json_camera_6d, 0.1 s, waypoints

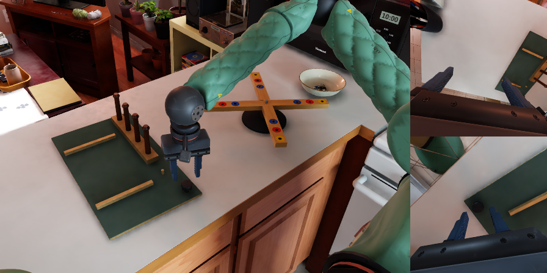R -49 95 955, -2 78 62, -96 15 -22, 48. L -528 -50 707, -2 78 62, 73 -42 55, 110. Camera 1655, 2 -78 -62
{"right": {"position": [-0.049, 0.095, 0.955], "rotation": [0.266, 0.603, -0.752, -0.964, 0.150, -0.220], "gripper": 0.048}, "left": {"position": [-0.528, -0.050, 0.707], "rotation": [-0.686, -0.463, 0.562, 0.728, -0.415, 0.546], "gripper": 0.110}}

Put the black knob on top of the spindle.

{"right": {"position": [-0.048, 0.094, 0.956], "rotation": [0.261, 0.607, -0.751, -0.965, 0.148, -0.215], "gripper": 0.048}, "left": {"position": [-0.528, -0.051, 0.708], "rotation": [-0.686, -0.464, 0.561, 0.728, -0.414, 0.547], "gripper": 0.110}}
